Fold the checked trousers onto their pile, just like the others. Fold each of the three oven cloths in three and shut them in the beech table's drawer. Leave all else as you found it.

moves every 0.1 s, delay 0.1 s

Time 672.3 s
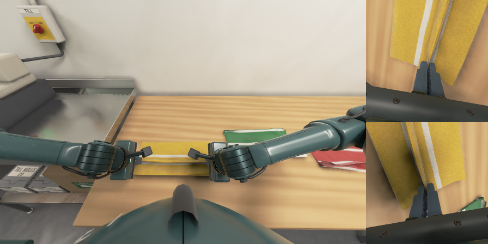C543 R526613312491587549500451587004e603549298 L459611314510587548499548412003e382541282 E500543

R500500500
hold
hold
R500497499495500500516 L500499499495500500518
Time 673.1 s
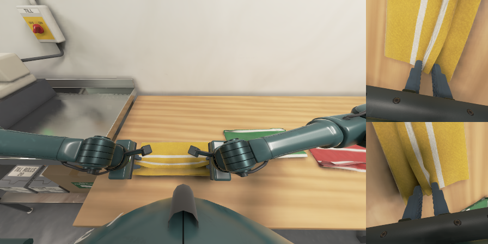C543 R526612310491592539500461592020e604547297 L459611312510592539499539408021e382539282 E500543

R500500489484500500500 L501500489484500501500
R500500487484499501500 L500499487484500500500
R500499486484500500500 L500498486484500500500
R500498485484500500500 L500498485484500500500
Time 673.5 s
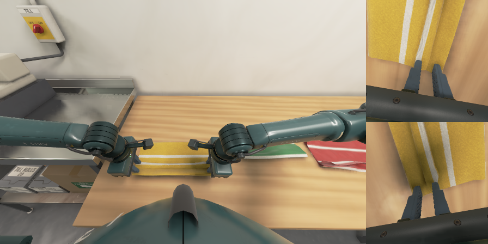C543 R526612306490598516500484599020e605545296 L459611308510598516499516401021e383536283 E500543

R499499484485500500500 L500499484485500500500e502495503
R500500484488500500500 L500499483488500500500
R500499483490500500500 L500498484490500500500
R501495485493500500500 L500495485493500500500
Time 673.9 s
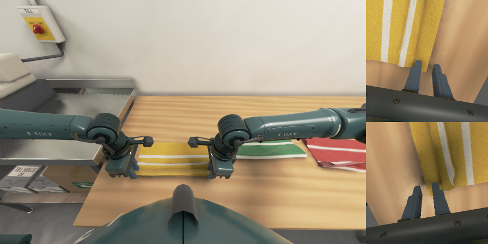C543 R526612299490599495500505600020e605546297 L459611301510599495499495400021e384535284 E500543

R500490487496500500500e501493500 L499490487496500500500
R500481489 L500481489
R500475492 L500475492
R500482496 L500482496
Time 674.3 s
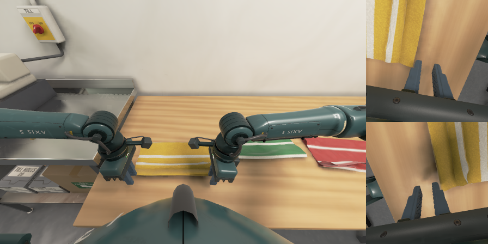C543 R526607293490599488501512599020e605543296 L459606296510599488499488401021e383534283 E500543

R500494498
L500500500
hold
hold
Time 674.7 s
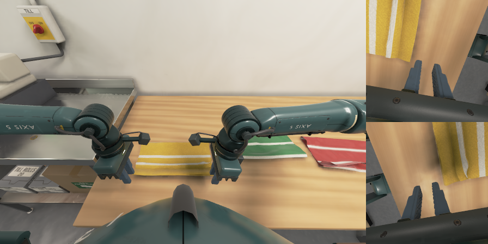C543 R526602292490599489501512599020e606541296 L459601294510599488499488401021e383532282 E500543

hold
hold
R499501501
hold
R500500500
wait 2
R496500503500500500540 L503500503500500501540
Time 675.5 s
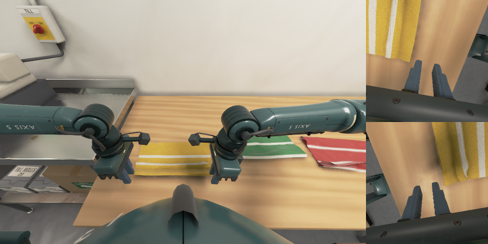C543 R526602292490599488501512599020e605541296 L459601294510599488499488401021e383532282 E500543

R492500507500500500540 L507500506500500501540
R490501510499500499540 L509501510499500501540
R489501511499500499540 L510502512499500501540
R489502512500500499538 L510502513500500501540
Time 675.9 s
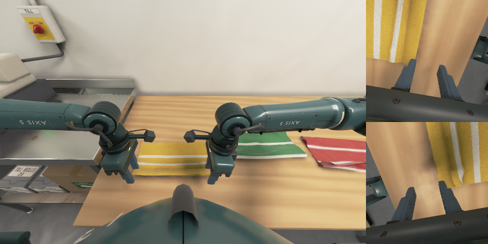C543 R522603296491599488501512599047e602541299 L462602298508599488500488401044e386532285 E500543

R490502512500499499500 L509502512500500501532
R492503512500499498500 L506502512500500502500
R495504512 L504503511
R497506512 L503505512e507498506
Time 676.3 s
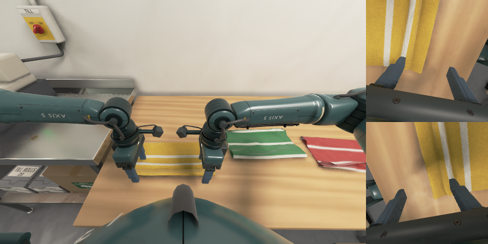C543 R518604301494599488500513599080e597542302 L465602303506599487500487401080e391532291 E500543

R498507512 L501508512
R499510512 L500511512
R500513511 L500514510
R501515507 L500515507
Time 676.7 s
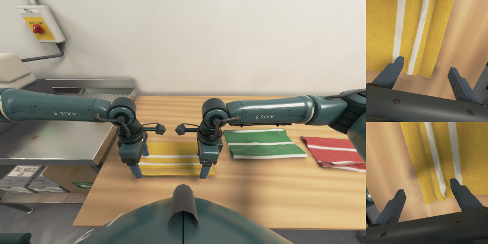C543 R518607306494599488500512599080e595543303 L466606308506599487500487401080e393532293 E500543

R501515503 L500514504
R500512501 L500511501
R500509501 L500509500
hold
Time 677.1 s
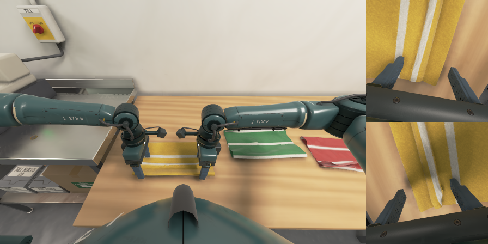C543 R518613307494599488500512599080e595546303 L465612309506599487500487401080e394535294 E500543

hold
L500500500
hold
R500500499 L500500499
R500500496 L500500496
R500500492 L500500492
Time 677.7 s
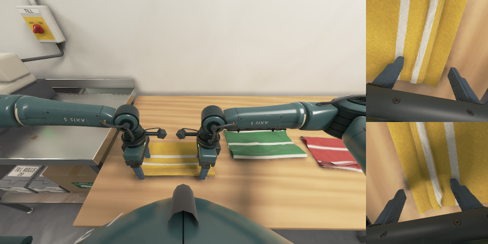C543 R518614307494599488500512599080e595547303 L466612309506599488500488401080e394536294 E500543

R500500490 L500500490
R500501490e500497500 L500500490
R499501490500501499500 L499500490
R499500490 L499500490
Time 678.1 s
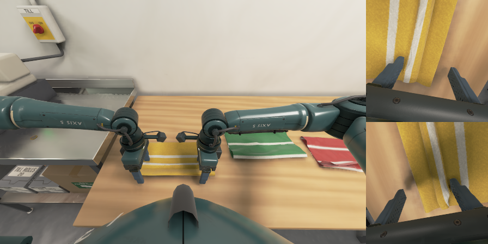C543 R518614304493599488500512599080e595547303 L466613305506599488500488401080e393536293 E500543

R500500490 L500500490501500500500
R501500491 L501499491
R500500494 L500499495
L500500498
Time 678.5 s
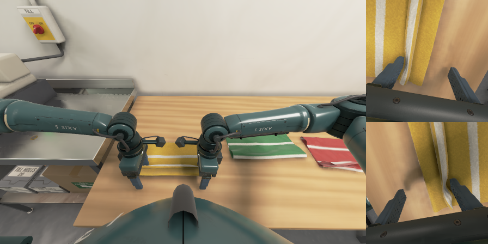C543 R518614299494599488501512599080e595547303 L466613301506599489500489401080e392536293 E500543

hold
hold
R500500496 L500500495
R500499491 L500499491499500500500
